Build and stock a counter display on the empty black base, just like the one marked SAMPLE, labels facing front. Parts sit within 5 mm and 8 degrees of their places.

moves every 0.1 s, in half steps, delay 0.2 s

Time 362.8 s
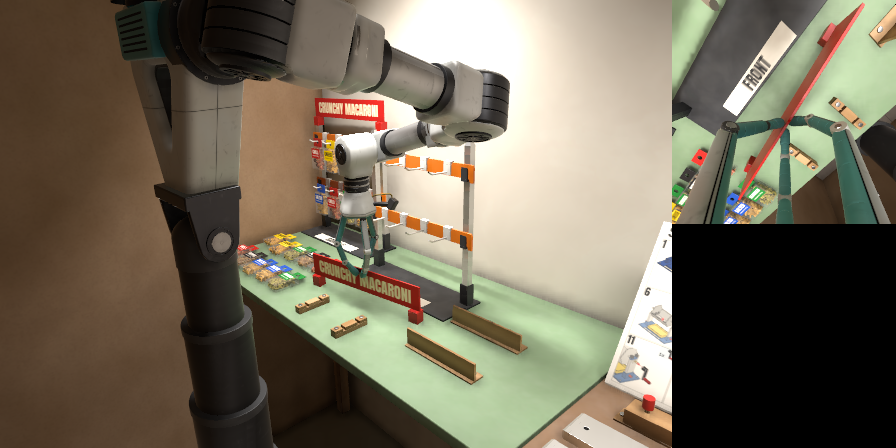C518 R507620522501600500431501428008t500495699i510508700m490508700e554519452

Rt500511496i497489498m503489498
hold
R497500500
hold
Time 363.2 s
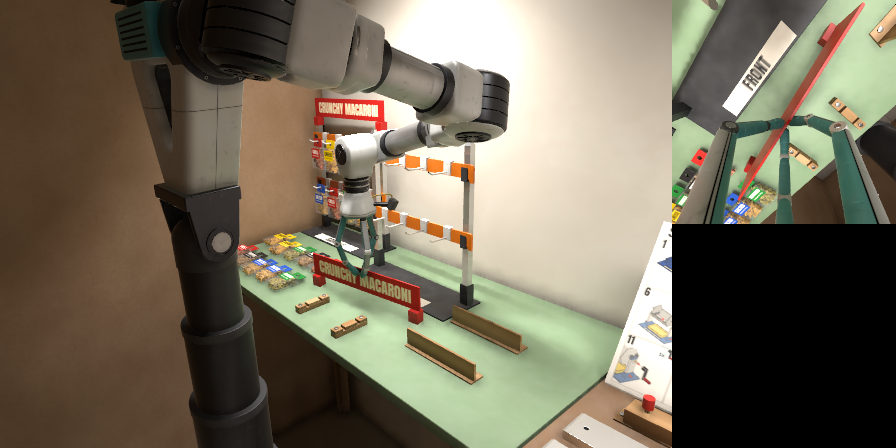C518 R507620522501600500431501428006t500494699i510506700m490506700e554519452

hold
R497476500
R496450499
R494412495500502500500
R487384488500504500500
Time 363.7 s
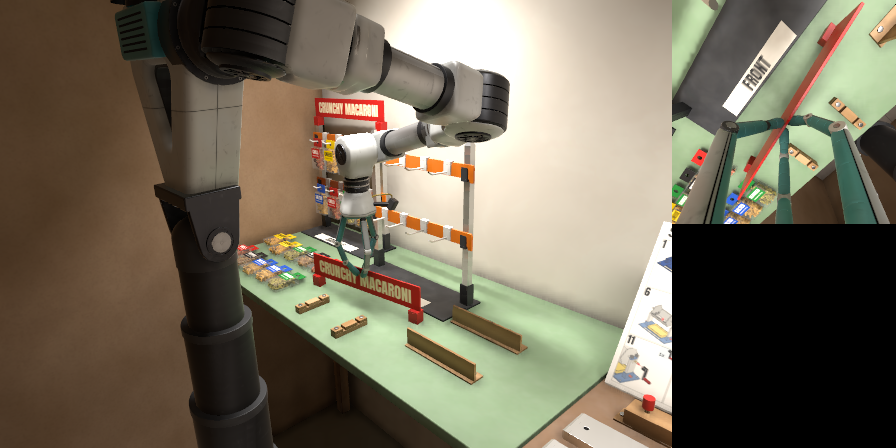C518 R507620522501600500431500427006t500494699i510506700m490506700e554519452

R482364481500506500500
R479352479499508501500
R486346482499508501500
R498346490497508500500
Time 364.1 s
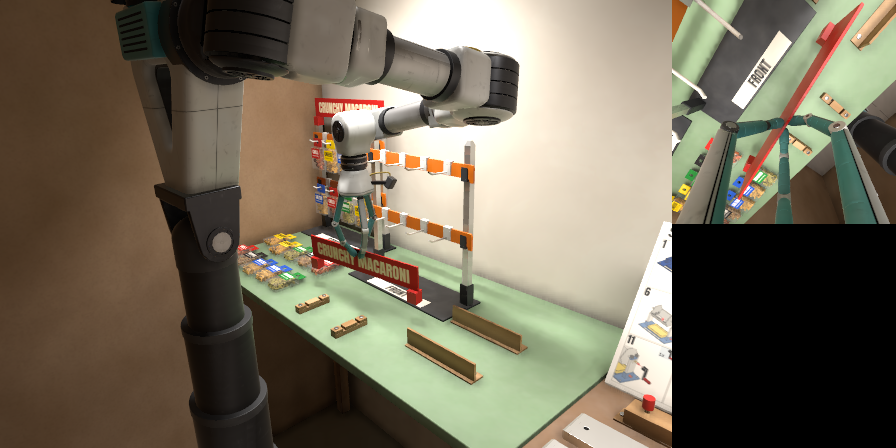C518 R506604521501600501430501429006t500494699i510506700m490506700e557511451

R514346502497506500500
R528346511497506500500
R538344521499506501500
R547344526500506500500
